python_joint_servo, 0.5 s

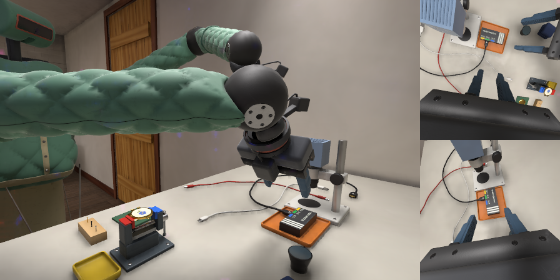R joints 89 -6 -85 41 -62 67 -53, 966 335 940, -7 65 -76, 100 9 -2, 62. L joints -40 135 33 98 114 -61 37, 839 403 1020, 22 -1 -98, 7 -100 2, 30. Torso joints 538. Camera 1168 -53 1090, -72 67 -16, 68 73 1
right.servo_j([1.562, -0.112, -1.483, 0.715, -1.083, 1.166, -0.932])
right.gripper.move(0.062)
left.servo_j([-0.701, 2.349, 0.583, 1.704, 1.995, -1.057, 0.650])
left.gripper.move(0.030)
torso.move(0.538)

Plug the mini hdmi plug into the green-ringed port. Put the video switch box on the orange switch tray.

finish()
